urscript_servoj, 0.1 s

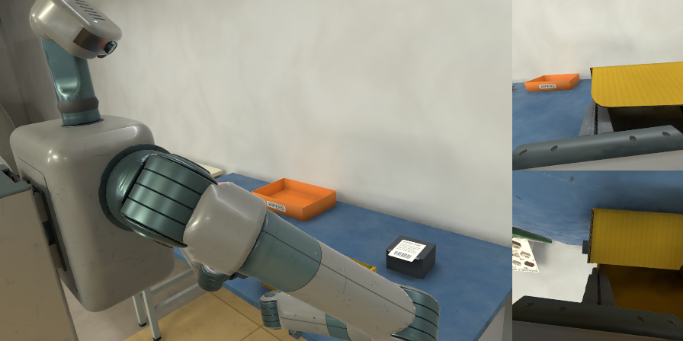R joints 47 31 -108 111 -41 -93 113, 593 -126 116, 99 -1 -17, 2 100 7, 3. L joints 49 30 -112 112 -39 -99 116, 582 137 115, 98 7 -16, 9 -99 7, 3. Torso joints 822. Base. Camera -156 -707 751, 61 73 -31, 74 -66 -11
servoj([0.8258, 0.5445, -1.8879, 1.9426, -0.7137, -1.6179, 1.9695]) # right
rq_move(250) # right
servoj([0.8572, 0.5219, -1.9563, 1.9551, -0.6794, -1.7341, 2.0221]) # left
rq_move(250) # left
set_torso([0.822])
set_base([0.000, 0.000, 0.0000])

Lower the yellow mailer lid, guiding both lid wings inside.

servoj([0.8410, 0.5648, -1.9134, 1.9485, -0.7247, -1.5815, 1.9518]) # right
rq_move(248) # right
servoj([0.8711, 0.5335, -1.9756, 1.9604, -0.6825, -1.7181, 1.9902]) # left
rq_move(248) # left
set_base([0.000, 0.000, -0.0001])
